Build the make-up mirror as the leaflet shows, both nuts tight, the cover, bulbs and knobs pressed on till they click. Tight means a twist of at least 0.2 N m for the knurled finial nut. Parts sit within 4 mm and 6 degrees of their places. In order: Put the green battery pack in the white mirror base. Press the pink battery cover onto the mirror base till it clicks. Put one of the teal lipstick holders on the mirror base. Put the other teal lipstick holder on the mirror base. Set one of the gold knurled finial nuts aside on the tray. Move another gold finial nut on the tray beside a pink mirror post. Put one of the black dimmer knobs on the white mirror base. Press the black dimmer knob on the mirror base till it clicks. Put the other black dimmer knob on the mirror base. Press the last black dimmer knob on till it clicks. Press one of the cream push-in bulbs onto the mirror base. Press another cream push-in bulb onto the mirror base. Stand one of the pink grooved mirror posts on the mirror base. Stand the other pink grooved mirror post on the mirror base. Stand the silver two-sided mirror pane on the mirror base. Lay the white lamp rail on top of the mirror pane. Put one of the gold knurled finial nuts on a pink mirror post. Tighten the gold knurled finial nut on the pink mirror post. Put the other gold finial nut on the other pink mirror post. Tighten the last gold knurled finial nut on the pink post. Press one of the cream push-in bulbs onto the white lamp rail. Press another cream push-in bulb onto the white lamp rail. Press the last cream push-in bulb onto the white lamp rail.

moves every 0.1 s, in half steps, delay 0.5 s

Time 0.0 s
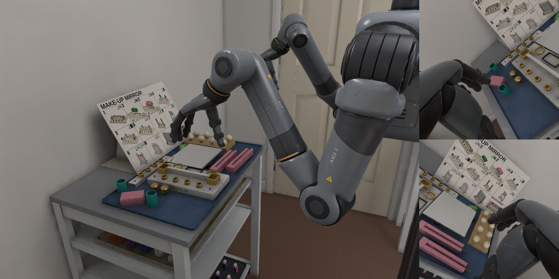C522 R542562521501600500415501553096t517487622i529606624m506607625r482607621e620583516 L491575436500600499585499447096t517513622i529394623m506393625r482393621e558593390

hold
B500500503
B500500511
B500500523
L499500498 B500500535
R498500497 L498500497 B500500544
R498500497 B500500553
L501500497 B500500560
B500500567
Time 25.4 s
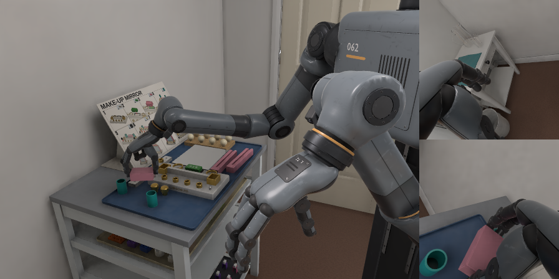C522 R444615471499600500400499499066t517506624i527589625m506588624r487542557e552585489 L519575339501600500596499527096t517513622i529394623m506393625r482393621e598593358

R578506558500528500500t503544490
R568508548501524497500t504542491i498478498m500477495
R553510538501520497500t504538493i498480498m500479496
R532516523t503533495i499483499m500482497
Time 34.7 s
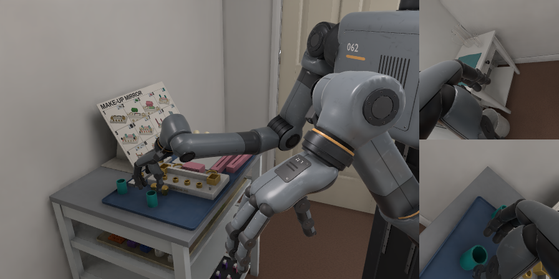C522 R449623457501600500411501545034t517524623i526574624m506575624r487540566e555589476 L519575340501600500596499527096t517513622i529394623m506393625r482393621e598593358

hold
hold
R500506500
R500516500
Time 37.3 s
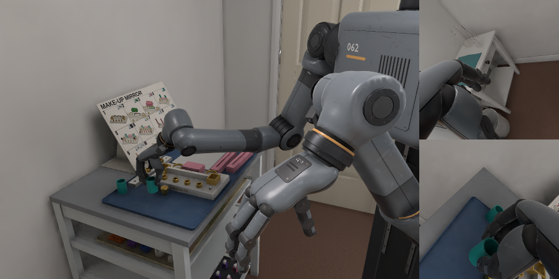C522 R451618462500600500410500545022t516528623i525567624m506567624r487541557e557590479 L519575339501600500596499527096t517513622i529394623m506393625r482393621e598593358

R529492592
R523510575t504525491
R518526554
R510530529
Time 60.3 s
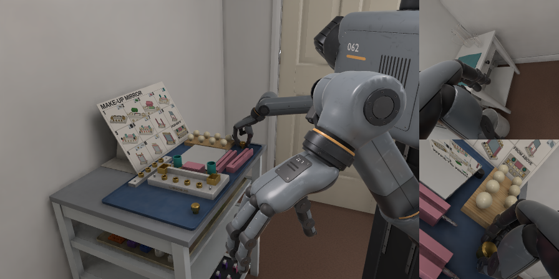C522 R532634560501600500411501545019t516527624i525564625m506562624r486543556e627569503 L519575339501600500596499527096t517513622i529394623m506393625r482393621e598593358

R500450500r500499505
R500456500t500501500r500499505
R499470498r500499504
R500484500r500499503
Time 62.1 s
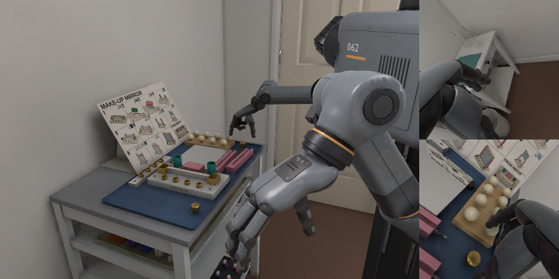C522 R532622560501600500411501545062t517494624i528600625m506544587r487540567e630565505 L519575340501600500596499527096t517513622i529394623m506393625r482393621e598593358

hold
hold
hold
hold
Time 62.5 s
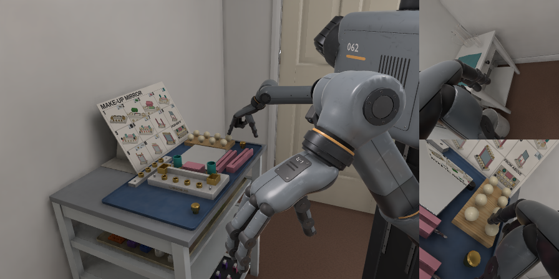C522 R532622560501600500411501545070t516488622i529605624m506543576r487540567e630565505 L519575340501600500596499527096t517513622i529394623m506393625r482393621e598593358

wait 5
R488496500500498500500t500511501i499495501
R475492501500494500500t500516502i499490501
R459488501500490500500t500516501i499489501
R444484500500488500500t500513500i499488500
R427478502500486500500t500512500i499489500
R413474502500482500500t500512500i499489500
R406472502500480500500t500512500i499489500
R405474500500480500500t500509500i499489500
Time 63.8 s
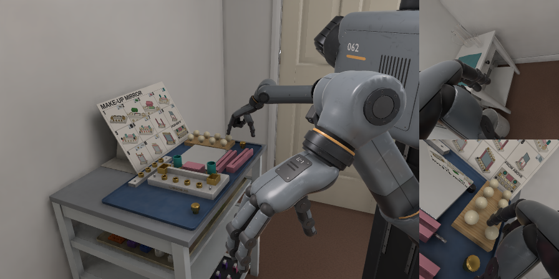C522 R528621560501600500409501542054t517500624i528597625m506543575r487540567e627565509 L519575339501600500596499527096t517513622i529394623m506393625r482393621e598593358

R403482501501480502500t500497500i500499500
R405498500501480502500t501508498i499490498m500500498r500500499
R418526502500484500500t500498500i500497500m500501500r500499500
R436552501500488500500t500503500i499495500
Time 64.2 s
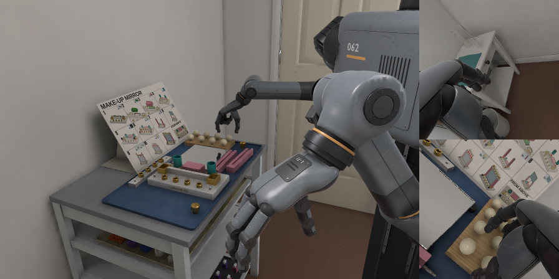C522 R513617560501600500405501532035t517513624i527585625m506543575r487540567e617565517 L519575339501600500596499527096t517513622i529394623m506393625r482393621e598593358

R461562500501492502500t501511499i499488498m500500499r500500499
R483560499501496502500t500501500i500499500m500499500r500501500
R496546498501498502500
R499530498m500500501r500500501
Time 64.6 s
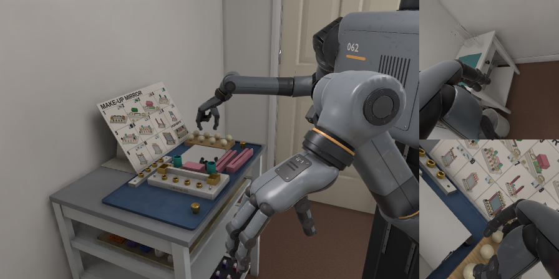C522 R492614561501600500401501517025t517519623i526576625m506543575r487540566e599564526 L519575340501600500596499527096t517513622i529394623m506393625r482393621e598593358

R500516500
hold
hold
hold
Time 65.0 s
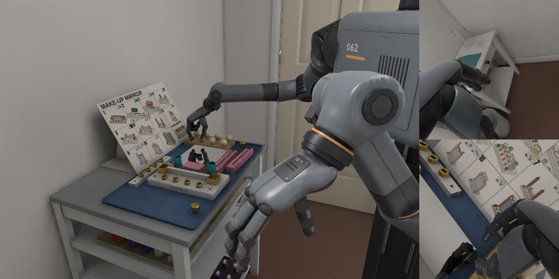C522 R482627561501600500401501510013t517525623i525567624m506543574r487540566e586567525 L519575340501600500596499527096t517513622i529394623m506393625r482393621e598593358

hold
hold
hold
hold
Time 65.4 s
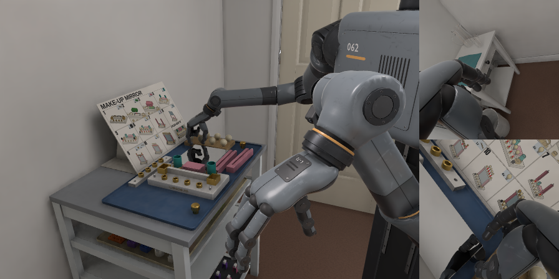C522 R482630561501600500400501510019t517521623i526571625m506544575r487540567e586568525 L519575340501600500596499527096t517513622i529394623m506393625r482393621e598593358

hold
R502506499
R502516499
R500524500500502500500
R500528500t500503500i500498500
R500524500t500508500i499492500
R500516500t500507500
R500510500t501510498i499490497m500500498r500500499
Rt502524492i498476490m500500497r500500497
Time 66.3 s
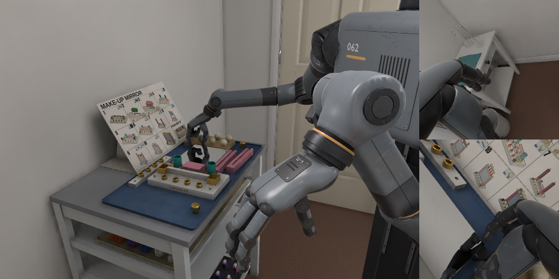C522 R482632561501600500401501510019t517521623i526571625m506544575r487540567e586568524 L519575339501600500596499527096t517513622i529394623m506393625r482393621e598593358

Rt505537483i497465481m500500497
Rt506538482i497465481m500500497r500500497
R499506503m500500497r500500497
Rm500500497r500500497
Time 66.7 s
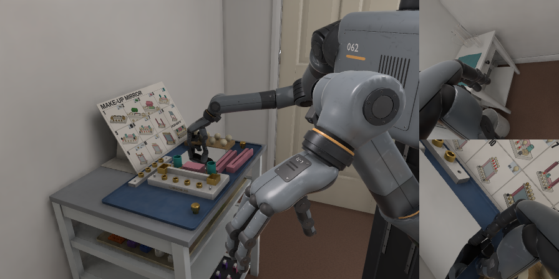C522 R482636561500600500401500511011t517527623i525566625m506544575r487540567e584570523 L519575339501600500596499527096t517513622i529394623m506393625r482393621e598593358

Rt512535483m500500497r500500497
R492504507t514535483m500500497r500500497
R483504510
R476500514m500500497r500501498
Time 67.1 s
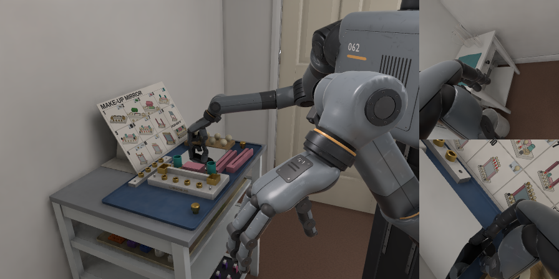C522 R482637561501600500401501511004t512532622i525561623m506544572r487540563e584570523 L519575339501600500596499527096t517513622i529394623m506393625r482393621e598593358

R477494511
R485474506
R494450497500502500500t515535483m500501498r500501499
R490440476500508500500
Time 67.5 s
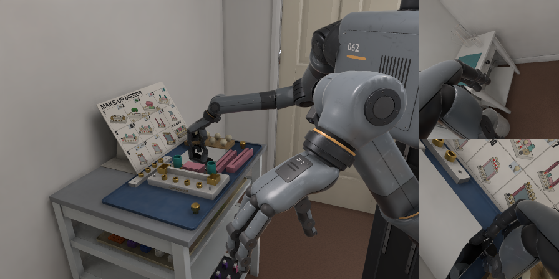C522 R481637561501600500401501511003t509532621i525560623m506544568r487540559e584570523 L519575339501600500596499527096t517513622i529394623m506393625r482393621e598593358

R480442451500516500500
R471458427500524500500
R462476408500530500500t515536482r500501499
R459482403500532500500
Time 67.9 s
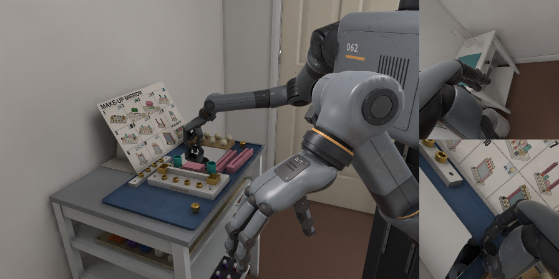C522 R477635563501600500401501511003t510533621i525561624m506544565r487541558e579569524 L519575340501600500596499527096t517513622i529394623m506393625r482393621e598593358

R459484403500534500500
R459484403500534500500
R459482403500532500500t514536482i497466480
R459482403500532500500
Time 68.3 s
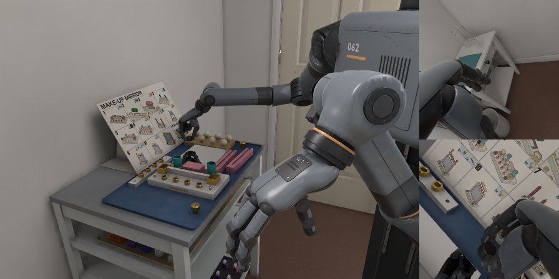C522 R473623553501600500403501522004t511533621i525561624m506545563r487542557e582570523 L519575340501600500596499527096t517513622i529394623m506393625r482393621e598593358

R459484403500532500500
R459484403500532500500
R460486405499532498500
R461498407499532498500e433502442
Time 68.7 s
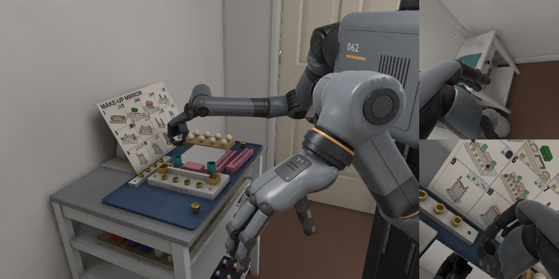C522 R463618529501600500413500549004t513532622i525561624m506545563r486543556e572580511 L519575340501600500596499527096t517513622i529394623m506393625r482393621e598593358

R465514414502530499500
R475534438502520499500
R486548464500510500500
R494546485
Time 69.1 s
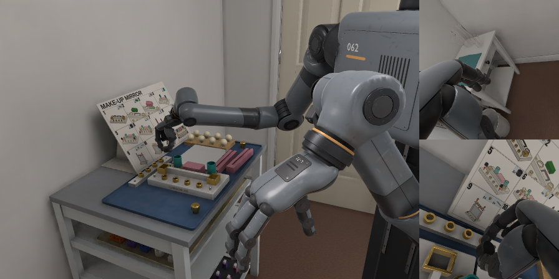C522 R455615511500600500426500567005t516531622i525562624m506545563r486543556e562584501 L519575340501600500596499527096t517513622i529394623m506393625r482393621e598593358

R500532496500502500500
R502516499
hold
hold
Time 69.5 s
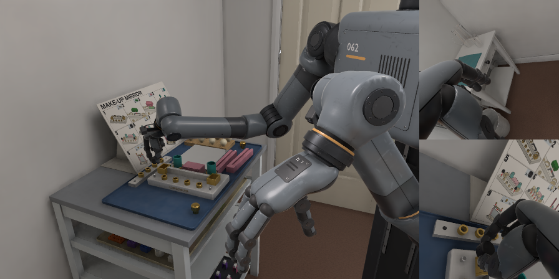C522 R447618493501600501442500581005t516531622i525562624m506545563r486543556e549584489 L519575339501600500596499528096t517513622i529394623m506393625r482393621e598593358

hold
R501506502500500504500
R502510503501500506500
R503512501502500503500
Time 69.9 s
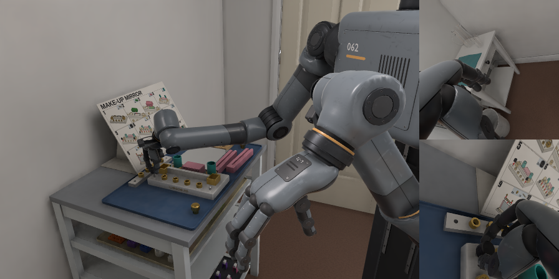C522 R446625491501600501444500583005t516531622i525562624m506545563r486543556e549585486 L519575340501600500596499527096t517513622i529394623m506393625r482393621e598593358

R500510500
R500508500
hold
hold
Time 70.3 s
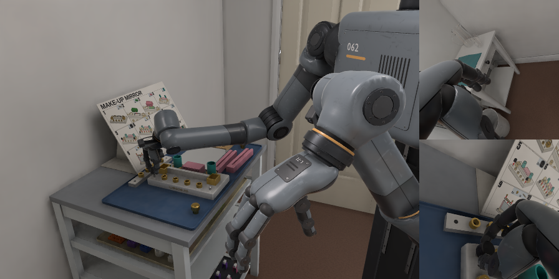C522 R446625491500600501444499583005t516531622i525562624m506545563r486543556e550585487 L519575339501600500596499527096t517513622i529394623m506393625r482393621e598593358

hold
R500504500
R500510500t509528488i498472486
R500508500t503510497i499490496
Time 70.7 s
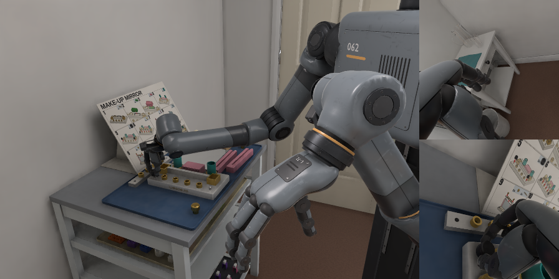C522 R447628491498600502444497583005t516531622i525562624m506545563r486543556e551585487 L519575339501600500596499527096t517513622i529394623m506393625r482393621e598593358

Rt500499500i500501500
Ri500501500
Rt500499500i500501500
Rt500498500i500501500
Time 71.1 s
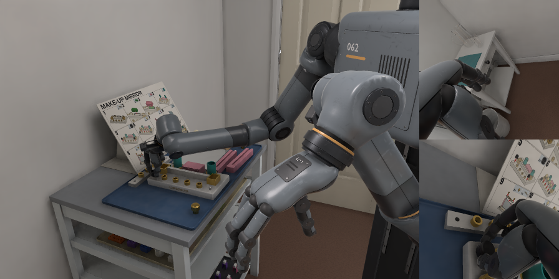C522 R447628491498600502444497583005t516531622i525562624m506545563r486543556e551585487 L519575340501600500596499527096t517513622i529394623m506393625r482393621e598593358

Rt500498500i500502500
Rt500498500
R502498499
R503492501499500498500t500498500i500499500
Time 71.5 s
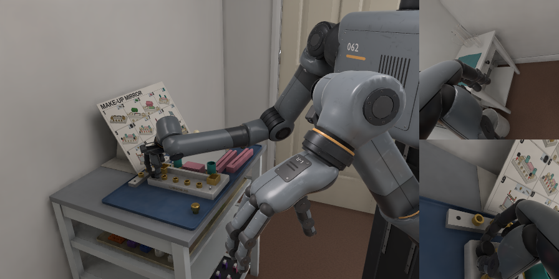C522 R447629491498600502444497583009t516529623i525565624m506545563r486543556e551585486 L519575339501600500596499527096t517513622i529394623m506393625r482393621e598593358

R501484502498500497500t500498500i500499500m500499504r500499503
R501480502498500497500i500500501m500499507r500499505
R501482502t501500501i500499500m500499511r500497510
R501488502499500498500t501502501i500496500
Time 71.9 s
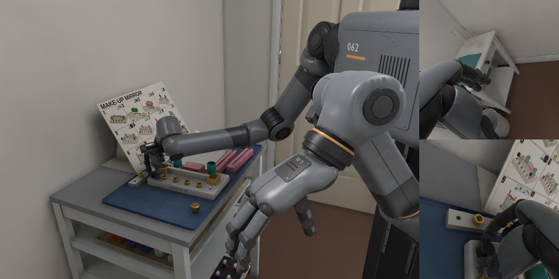C522 R447629491498600502444497583011t516528622i525566624m506545563r486543556e551585486 L519575339501600500596499527096t517513622i529394623m506393625r482393621e598593358

R500492500t501503501i500495500
Rt500504500i500496500
R500500500t500504500i500495500
R500502500t500504500i500495500
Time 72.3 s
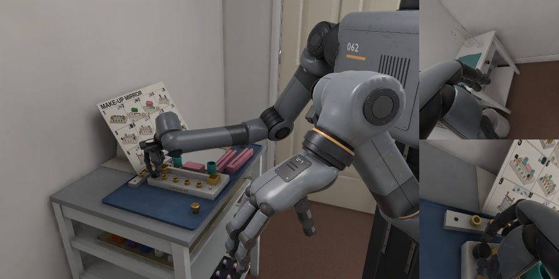C522 R447627491500600501444499583013t516526622i525566625m506544567r487542559e550585487 L519575339501600500596499527096t517513622i529394623m506393625r482393621e598593358

Rt500504500i500495500
R500502500t500504500i500495500
Rt500504500i500494500
R500506500t500504500i500499499
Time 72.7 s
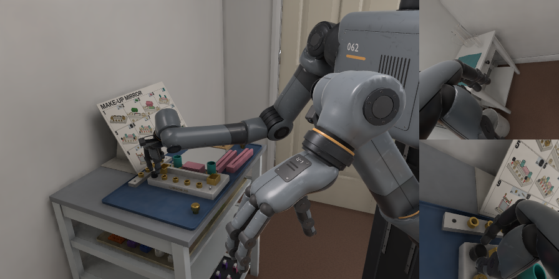C522 R447625491501600500444500583008t517528623i525562625m506543575r487540566e550585487 L519575339501600500596499527096t517513622i529394623m506393625r482393621e598593358

R502508499t500504500i500500499
R502512499t500504500
R502512499t500504500
R502512499t500505500
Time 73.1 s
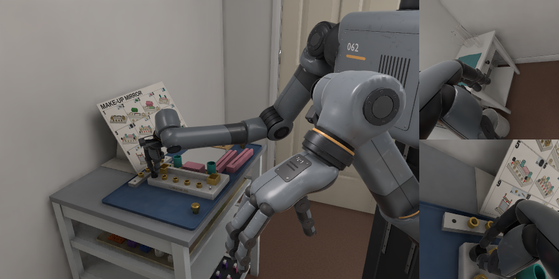C522 R447625491501600500444500583000t517533623i524557626m506543575r487540566e550585487 L519575340501600500596499527096t517513622i529394623m506393625r482393621e598593358

Rt500502500
Rt500506498i499493498m500500499r500500499
R500514500t501506497m500500498
Rr500501498
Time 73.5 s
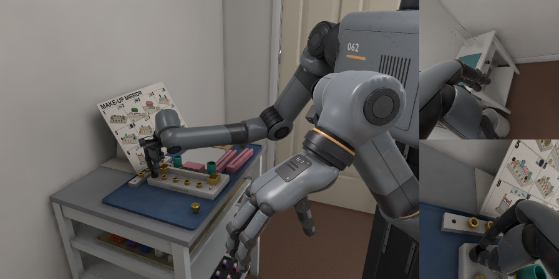C522 R447625492500600501444500583000t517537624i524557625m506543575r487540566e550585487 L519575339501600500596499527096t517513622i529394623m506393625r482393621e598593358

R502518499m500500498
R502524499
R502528499
R502532499
